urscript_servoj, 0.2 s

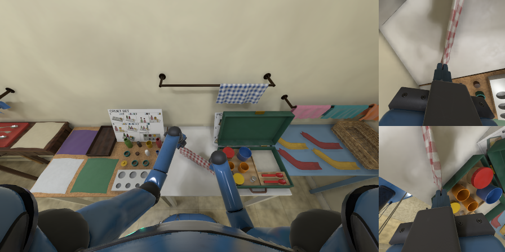R joints -14 -7 113 -10 -96 -44, 452 -167 170, 19 -12 -97, 81 -54 22, 2. L joints -16 19 83 4 -87 -108, 603 53 169, 19 -14 -97, -80 56 -23, 2. Torso joints 820. Base. Head 0 50. Camera 152 0 961, 62 0 -78, 0 -100 0
servoj([-0.2476, -0.1176, 1.9799, -0.1714, -1.6813, -0.7666]) # right
rq_move(249) # right
servoj([-0.2855, 0.3256, 1.4405, 0.0708, -1.5195, -1.8932]) # left
rq_move(250) # left
set_torso([0.820])
set_base([0.000, 0.000, 0.0000])
set_head([0.0017, 0.8736])

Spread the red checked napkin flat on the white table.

servoj([-0.2695, -0.1070, 1.9650, -0.1990, -1.6913, -0.6600]) # right
rq_move(243) # right
servoj([-0.2880, 0.3879, 1.3421, 0.0921, -1.4851, -1.9798]) # left
rq_move(251) # left
set_base([0.000, 0.000, -0.0003])
set_head([-0.0006, 0.8737])
